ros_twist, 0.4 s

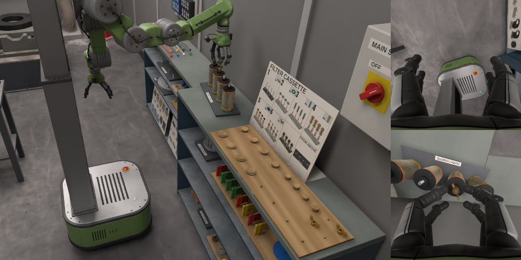R 631 -39 946, 0 0 -100, -11 99 0, 29, tips 19 -22 146, 18 22 147, -18 23 147, -18 -23 147. L 73 433 607, 0 0 -100, 93 -36 0, 126, tips 18 74 147, 18 -74 147, -18 -74 147, -18 74 147. Base. Camera -67 -1460 1622, 31 76 -57, 93 -36 3

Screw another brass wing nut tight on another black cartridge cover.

right_twist: {linear: {x: 0.000, y: 0.001, z: -0.006}, angular: {x: -0.01, y: -0.02, z: 0.10}}
right_gripper: {position: 0.019}
right_thumb: {thumb_x: 0.000, thumb_y: 0.013, thumb_z: 0.000}
right_index: {index_x: 0.000, index_y: -0.017, index_z: -0.001}
right_middle: {middle_x: 0.000, middle_y: -0.012, middle_z: 0.000}
right_ring: {ring_x: 0.000, ring_y: 0.016, ring_z: -0.001}
left_twist: {linear: {x: 0.000, y: 0.000, z: 0.000}, angular: {x: 0.00, y: 0.00, z: 0.00}}
left_gripper: {position: 0.126}
left_thumb: {thumb_x: 0.000, thumb_y: 0.000, thumb_z: 0.000}
left_index: {index_x: 0.000, index_y: 0.000, index_z: 0.000}
left_middle: {middle_x: 0.000, middle_y: 0.000, middle_z: 0.000}
left_ring: {ring_x: 0.000, ring_y: 0.000, ring_z: 0.000}
cmd_vel: {linear: {x: 0.000, y: 0.000}, angular: {z: 0.000}}
